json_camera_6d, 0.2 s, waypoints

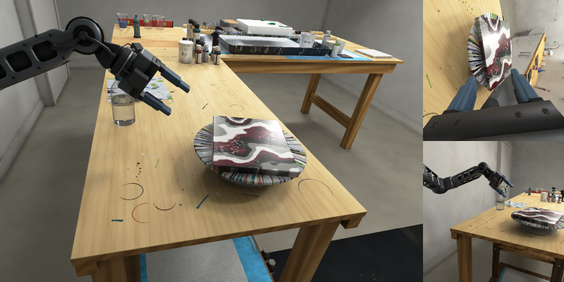R -87 -101 644, 76 51 39, 64 -67 -37, 64. Camera 1315, 9 -84 -53
{"arm": {"position": [-0.087, -0.101, 0.644], "rotation": [-0.079, -0.533, 0.843, 0.640, -0.675, -0.367], "gripper": 0.064}}

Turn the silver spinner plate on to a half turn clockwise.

{"arm": {"position": [-0.090, -0.102, 0.644], "rotation": [-0.086, -0.533, 0.842, 0.641, -0.676, -0.363], "gripper": 0.094}}
